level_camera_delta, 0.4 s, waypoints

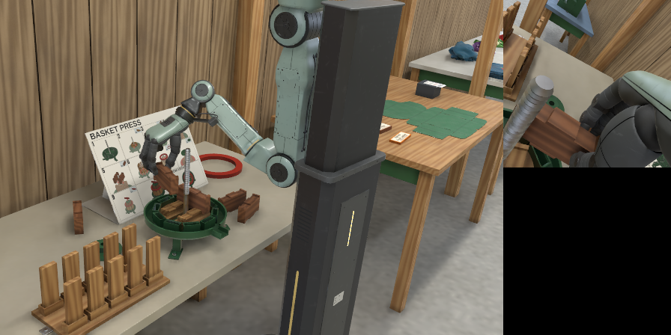R -219 730 1563, -11 99 -9, -83 -14 -55, 20, tips 20 34 149, 30 74 150, 8 74 149, -14 51 67. Base. Camera 930, 3 41 91, 100 -8 0

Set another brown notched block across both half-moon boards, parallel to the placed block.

R531545461499462499486t503528491i498487495m500488496r500500500
